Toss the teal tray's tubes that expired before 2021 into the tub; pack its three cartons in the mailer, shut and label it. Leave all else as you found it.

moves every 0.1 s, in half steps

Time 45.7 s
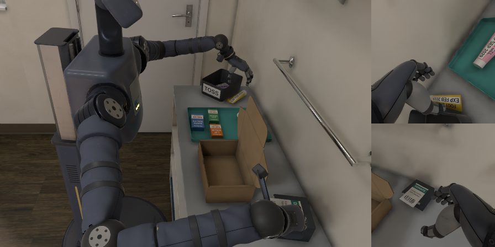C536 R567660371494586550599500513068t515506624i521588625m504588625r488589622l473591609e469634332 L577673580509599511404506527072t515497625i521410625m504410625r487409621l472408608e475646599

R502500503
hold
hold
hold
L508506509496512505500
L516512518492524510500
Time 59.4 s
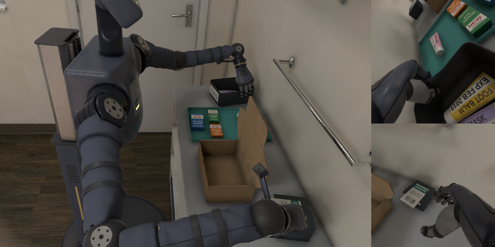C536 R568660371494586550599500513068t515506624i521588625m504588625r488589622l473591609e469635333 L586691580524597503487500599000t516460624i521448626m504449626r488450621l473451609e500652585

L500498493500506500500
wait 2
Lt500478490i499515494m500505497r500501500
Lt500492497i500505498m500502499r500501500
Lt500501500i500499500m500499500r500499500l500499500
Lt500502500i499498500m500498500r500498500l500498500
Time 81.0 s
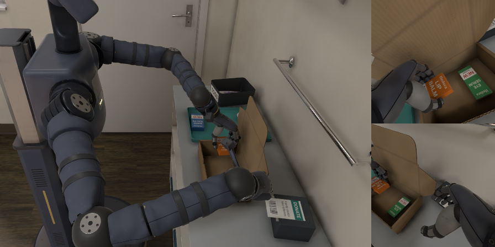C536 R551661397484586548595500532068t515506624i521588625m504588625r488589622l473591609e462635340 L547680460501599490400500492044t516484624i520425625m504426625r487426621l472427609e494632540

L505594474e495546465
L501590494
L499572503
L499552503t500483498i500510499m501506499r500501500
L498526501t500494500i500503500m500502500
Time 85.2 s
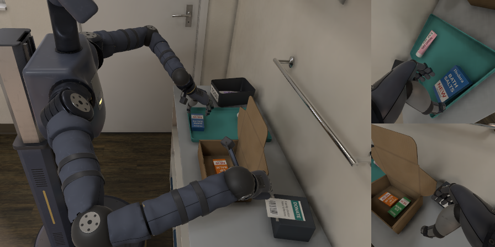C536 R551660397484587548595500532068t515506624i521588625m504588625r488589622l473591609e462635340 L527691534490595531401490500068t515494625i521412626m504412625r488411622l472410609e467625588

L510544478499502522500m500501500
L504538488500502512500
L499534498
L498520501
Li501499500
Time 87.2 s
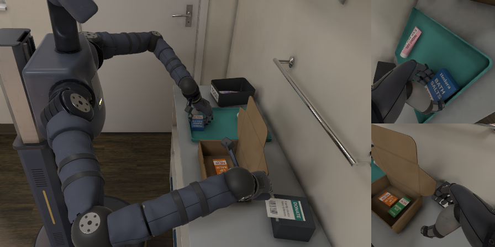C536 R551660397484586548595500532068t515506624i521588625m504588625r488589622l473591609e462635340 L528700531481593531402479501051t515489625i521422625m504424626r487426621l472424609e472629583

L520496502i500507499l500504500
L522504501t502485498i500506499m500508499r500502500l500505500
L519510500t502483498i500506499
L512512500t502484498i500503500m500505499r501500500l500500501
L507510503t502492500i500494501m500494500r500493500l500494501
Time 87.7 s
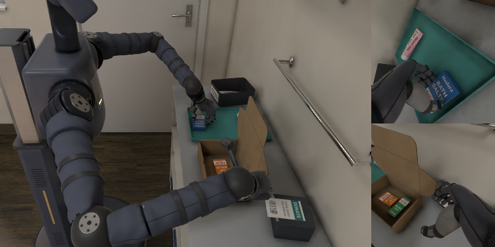C536 R551660397484586548595499532068t515506624i521588625m504588625r488589622l473591609e462635340 L532700530480593531402478501043t513489625i521430625m504431625r487429621l472430609e474629581

Lt502502500i500486501m500488500r500486500l500486501
Lt502505500i500484500m500483500r500486500l501485500
Lt503505500m500486500r500490500
Li500491500m500492500r500495500l501495499
Lt503502500i500491500l500497499
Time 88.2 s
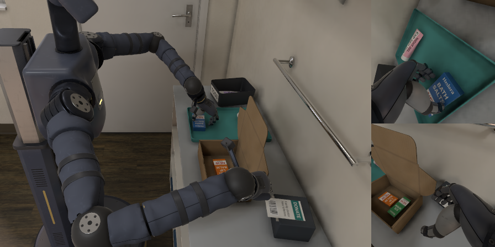C536 R551660397484586548595500532068t515506624i521588625m504588625r488589622l473591609e462635340 L532700531480593531402479501064t513494624i521417625m504413625r488413622l473412610e474629581

Lt503502500i500491500
Lt503502500i501491500
Lt504502500i501491500
L497498502500500493500i501490499
L492482503500498481500i501490499
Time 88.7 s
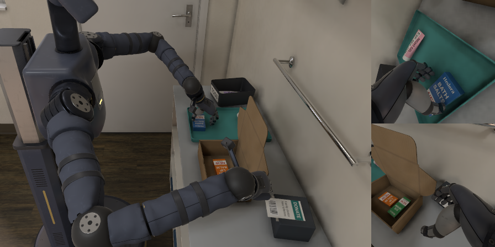C536 R551661397484586548595500532068t515506624i521588625m504588625r488589622l473591609e462635340 L532699531484594531401483501070t516495624i521408625m504412625r487412622l473412609e473629582

L489466502499498475500i500499500
L488458500499500472500t500499500i500504501e480484522
L490468499501500478500t498499500i500505501
L497486499i500504500
L500498500t498499500
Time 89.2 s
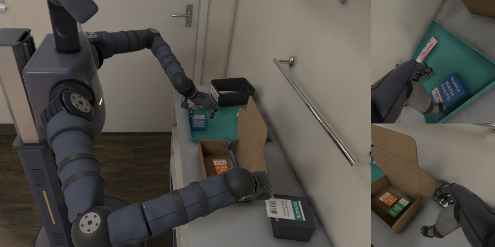C536 R551660397484586548595500532068t515506624i521588625m504588625r488589622l473591609e462635340 L531692531500595531400500501068t516495624i521412625m504412625r487412622l473412609e469627586

hold
hold
L495506503488500500500i500499500m500499500r500499500l499498499
L492514505477500500500
L490518506471498499500
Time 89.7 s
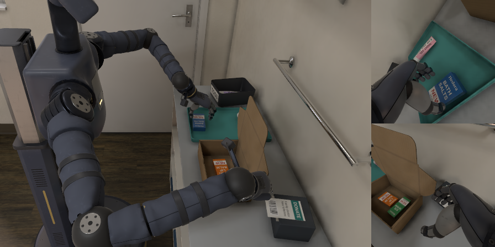C536 R551661397484586548595500532068t515506624i521588625m504588625r488589622l473591609e462635340 L530694531500598520400500500068t515494624i521412625m504412625r487411622l473413610e465628589

L492518505474498500500
L495520503484500501500
L498522501
L502518499
L506512499
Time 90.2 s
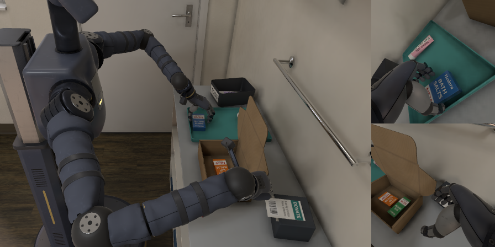C536 R551660397484586548595500532068t515506624i521588625m504588625r488589622l473591609e462635340 L529698531500599510400500500070t513496624i521412625m504411625r487411622l473413610e460630592

L508516502
L508522502t502498501
L507526503t503496501
L508528505t503492501i500505500m500504500r500504500l499500499
L503528505t503492501m500505500r500505500l499501499
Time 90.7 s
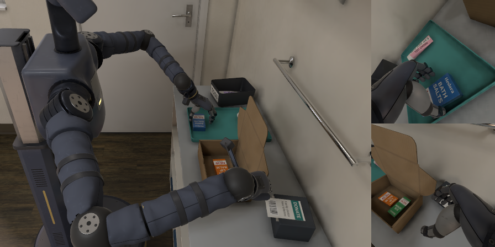C536 R551660397484586548595499532068t515506624i521588625m504588625r488589622l473591609e462635340 L531699530498599510400498500074t512503624i521414625m504413625r487413622l473415610e462631591

Lt503492501i500505500m500505500r500505500l499500499
Li500505500m500505500r500505500l499498499
Lt504492501i500505500m500505500r500505500l499497498
L500526507i500505500m500505500r500505500l499497498
Lt504497501i500505500m500505500r500505500l499492498
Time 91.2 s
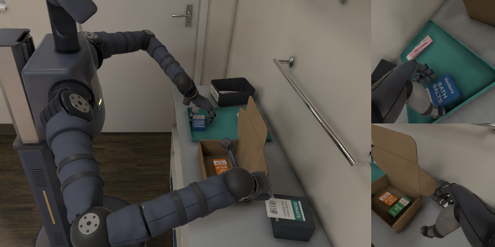C536 R551660397484586548595499532068t515506624i521588625m504588625r488589622l473591609e462635340 L531699530497599510400497500067t511503624i521422625m504421625r488421622l473417611e463631590

Li500505500m500505500r500505500
Li500505500m500505500r500505500
Lt503497501i500505500m500505500r500505500
Li500505500m500505500r500505500
Lt503497501i500505500m500505500r500505500
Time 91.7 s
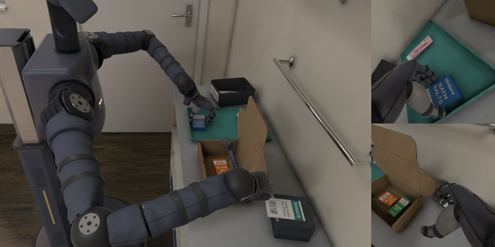C536 R551660397484586548595499532068t515506624i521588625m504588625r488589622l473591609e462635340 L532699530498599510400498500061t512505623i521430625m504429625r488429622l472409609e463631590

Li500505500m500505500r500505500
Li500505500m500505500r500505500
Lt504497501i500505500m500505500r500505500
Li500505500m500505500r500505500
Li499500500m500505500r500505500
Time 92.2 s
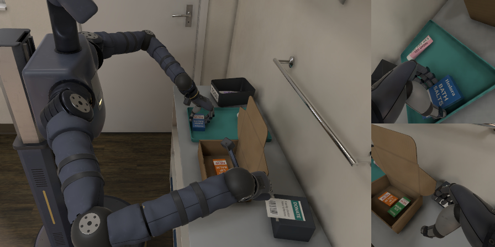C536 R551660397484586548595499532068t515506624i521588625m504588625r488589622l473591609e462635340 L532699530498599510400498500055t512506623i521436626m504436626r488436622l472409609e463631590

Lt503497501i500499500m500506500r500505500
Lt503493501i500503499m500501499r500505500
Lt503484502i500508498m500503498
Lt504475502i499512497m500504497l500501500
Lt504473502i499511497m500505498
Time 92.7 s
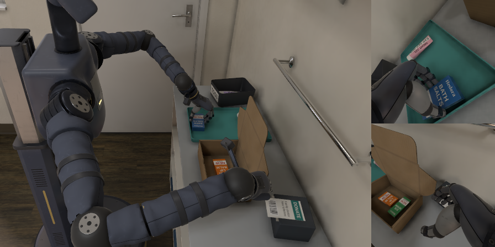C536 R551660397484586548595499532068t515506624i521588625m504588625r488589622l473591609e462635340 L532699530498599510400498500051t511504624i521439625m504438625r488441622l472411609e463631590

Lm500505498r500502500
Lt504474501l501502501
hold
hold
L497518507t502487501i500505498m500502499r500501500l500498499
L497510507t500500501i500501500m500501500r500500499l499498499
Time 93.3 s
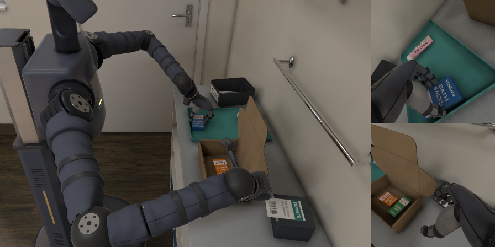C536 R551660397484586548595499532068t515506624i521588625m504588625r488589622l473591609e462635340 L532699530498599510400498500051t512504624i520438625m504438625r487441622l472412610e463631590

L497506507t500502500i500499500m500499500r500498500l500497499
L496502505t500503500i500497500m500497500r500497500l500498499
Lt500503500i500496500m500496500r500495500
L498502501t501507499i500488500m500487500r500493500l500492497
L506502501t502508498i500479500m500484500r500482500
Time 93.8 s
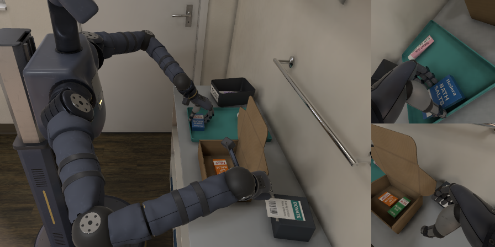C536 R551660397484586548595500532068t515506624i521588625m504588625r488589622l473591609e462635340 L531699531500599510400500500060t512507624i521432625m504432625r488436622l473412610e462631591

L514502500t503508498i500477500m500479500r499476500l499493498
L516500499t503506498m500484500r500480500l500499500e510494494
L514498500t503504499r500487499
L507488500
L497476499t502499500
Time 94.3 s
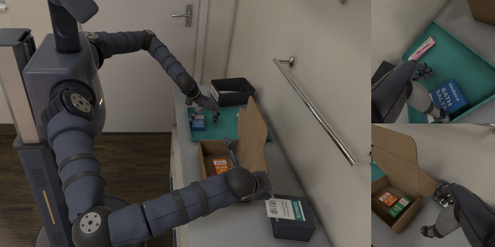C536 R551660397484586548595500532068t515506624i521588625m504588625r488589622l473591609e462635340 L535698531500599511400500500092t516516622i521410625m503410625r487410622l473408608e463630590

L487472501t500497501r500499500
L482474502t499496502
L488484500t498494502
Lt499493502
Lt500493501
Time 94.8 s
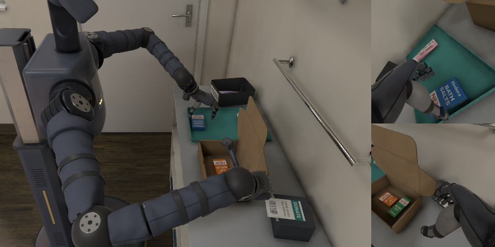C536 R551660397484586548595500532068t515506624i521588625m504588625r488589622l473591609e462635340 L532693531500599511400500500085t515510624i521410625m503410625r487409621l473408608e462628592

Lt500493501
Lt500494500
Lt500494500
Lt500494500
L501502497t500503500i500493500m501493500r500493500l500494497
L508502479t500512499i500485499m501484500r500485500l500489495
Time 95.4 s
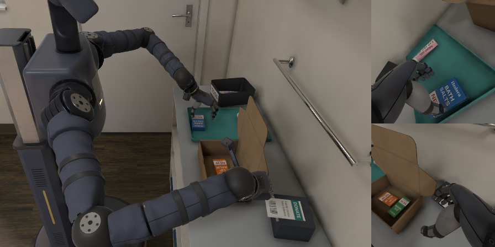C536 R551660397484586548595500532068t515506624i521588625m504588625r488589622l473591609e462635340 L532693531500599511400500500076t515499624i521408626m504408625r487408622l473408608e462628591

L516504457t500513498m500485500l500490496
L521506440m500491500r500491500e549508458
L522510434t500503499l499495497e550510452
L518518449e537514461
L508528471l499498499e520514476
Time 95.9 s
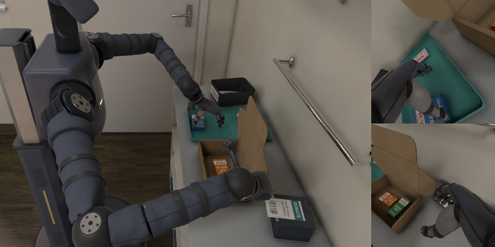C536 R551661397484586548595500532068t515506624i521588625m504588625r488589622l473591609e462635340 L537696517500599511400500500096t515512623i521395624m504394625r487393622l472396602e473631581

L503534489e509518485
L499534498
L501522509
L506508520
L512500523
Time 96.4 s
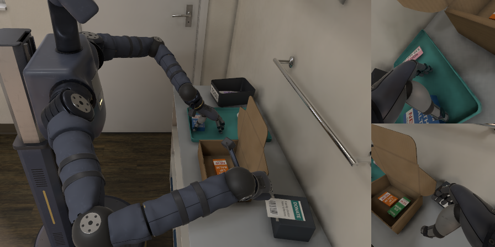C536 R551661397484586548595500532068t515506624i521588625m504588625r488589622l473591609e462635340 L538702517500599511400500500096t516513623i521395624m504394625r487393622l472396602e473634580

L515498521
L517498520
L516496518
L508482509
L499466503t499490502i500504501m500504500r500504500l501503502
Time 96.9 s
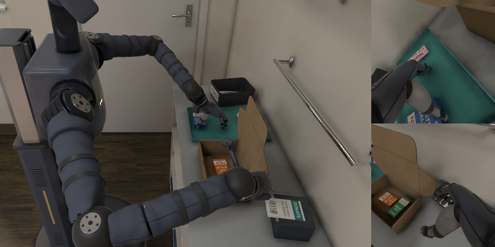C536 R551661397484586548595500532068t515506624i521588625m504588625r488589622l473591609e462635340 L542700522500599510400500500096t516513623i521395624m504394625r487393622l472396602e472633582

L485464514500496500500t499482502i500512501m500512500r500512500l501508504
L471470532500490500500i500513501
L460478549500486500500t500495500i500511500m500512500r500511500l500507504e462484538
L455482556500484500500t500497500i500503500m500505500r500504500l500505503e455480542
L461486550500486500500i500503500m500505500r500504500l500506502
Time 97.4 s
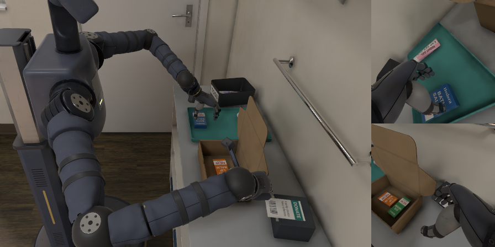C536 R551661397484586548595500532068t515506624i521588625m504588625r488589622l473591609e462635340 L534693531499599510400500490073t515497625i521410626m504409625r487407622l472405607e464628590

L471490537500490500500t500495500i501500500m500499500r500503500
L484496520501494502500t500489500i500504500m500501500r500503500
Lt500499500i500501500m500501500
Lt500492500i500506500m500505500
Lt500506500i500499500m500502500l501502501
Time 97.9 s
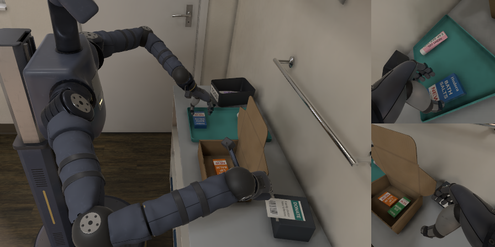C536 R551661397484586548595500532068t515506624i521588625m504588625r488589622l473591609e462635340 L530692536499599511401500485063t515490625i521413626m504411625r487410622l472410608e460627593

L499502498500502500500
L496514498500508500500
L493528497500514500500l500498500
L494532499500512500500
L498530501
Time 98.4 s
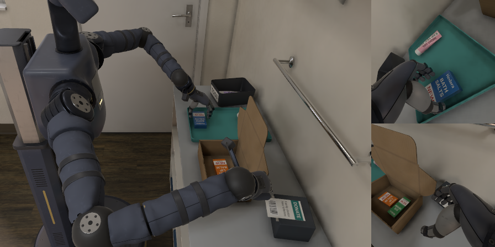C536 R551660397484586548595500532068t515506624i521588625m504588625r488589622l473591609e462635340 L529696536499599511400500493068t515494625i521412626m504412625r487411622l473410609e459629593

L500528500
L500524500
L499516498
L497506499t500503499
Lt500504499
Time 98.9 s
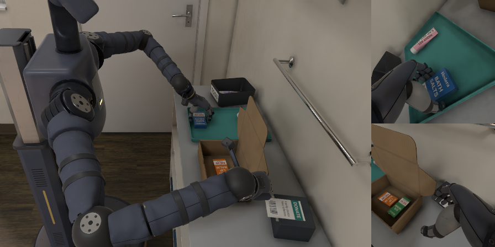C536 R551661397484586548595500532068t515506624i521588625m504588625r488589622l473591609e462635340 L529701536499599511400500493065t515491625i521412626m504412625r487411622l473411609e459632593

Lt500505499
Lt500498500i500503500m500504500r500504500l499502500
Lt500495500i500504500m500505500l499503500
Lm500505500r500505500l499502500
Lt500496500i500504500m500505500r500505500l499499499
Lt500496500i500504500m500502500r500505500l499497498
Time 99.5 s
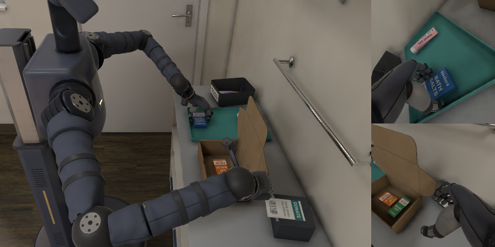C536 R551660397484586548595500532068t515506624i521588625m504588625r488589622l473591609e462635340 L529701536499599511400500493056t515487624i521416626m504417626r487416622l473417611e459632593

Li500504500m499500500r500505500l499497498
Lt500501500i500504500m500499500r500501500l499492498
L500500500t500496500i500502500m500502500
Lt501487498i500505499m500505499r500502500
Lt501478497i500509499m500507499r500503499l500499500
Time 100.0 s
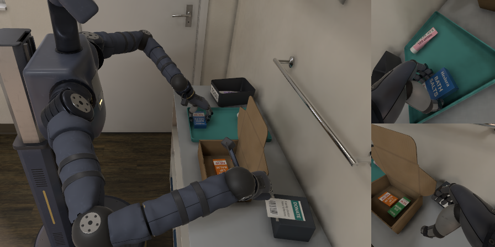C536 R551660397484586548595500532068t515506624i521588625m504588625r488589622l473591609e462635340 L529702536499599511400500493052t515485624i521419625m504418625r487418622l472410609e459632593

Lt501478496i500510499
Lt501478496i500512499m500508499
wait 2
L503478501
L503456501
L503448501e500472504
